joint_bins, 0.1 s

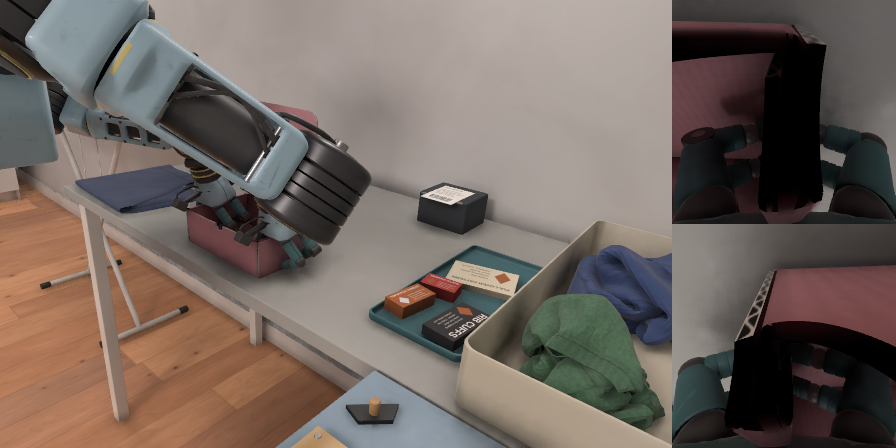R joints 49 32 -78 99 38 -77 -22, 474 -99 -1, 29 -1 -96, 1 100 0, 5, tips 19 -12 107, 19 9 105, -19 10 106, -19 -11 105. L joints 45 33 -72 98 37 -78 -26, 481 109 -1, 29 -1 -96, -2 100 -2, 3, tips 19 11 107, 19 -8 106, -19 -9 108, -19 10 108. Torso joints 706. Base. Camera -69 -676 404, 70 61 -38, 67 -74 5

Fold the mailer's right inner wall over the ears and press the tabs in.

128 128 128 128 128 128 128 13 128 127 128 128 129 128 128 129 128 128 126 128 128 128 128 128 128 128 128 7 128 131 130 128 124 130 128 124 131 128 132 131 128 128 128 128
